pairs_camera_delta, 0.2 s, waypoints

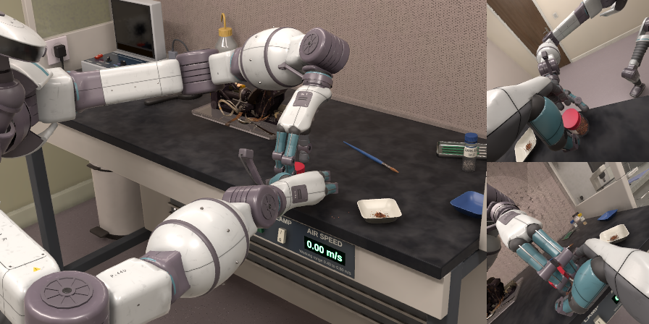R 116 43 1574, -5 -5 100, 100 -7 4, 77, tips 21 9 153, 29 106 154, 6 106 154. L 113 5 1565, 4 91 41, 44 -38 81, 71, tips 21 -12 153, 34 -105 155, 9 -104 155. Camera 744, -5 -91 -42

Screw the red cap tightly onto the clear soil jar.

R: grip=-1 thumb thumb_x=+0 thumb_y=+1 thumb_z=+0 index index_x=+0 index_y=+0 index_z=+0 middle middle_x=+0 middle_y=+0 middle_z=+0 | L: position x=+0 y=-4 z=-2 rotation rx=+0.0 ry=-0.5 rz=-0.2 grip=-1 thumb thumb_x=+0 thumb_y=-1 thumb_z=+0 index index_x=+0 index_y=+2 index_z=+0 middle middle_x=+0 middle_y=+0 middle_z=+0
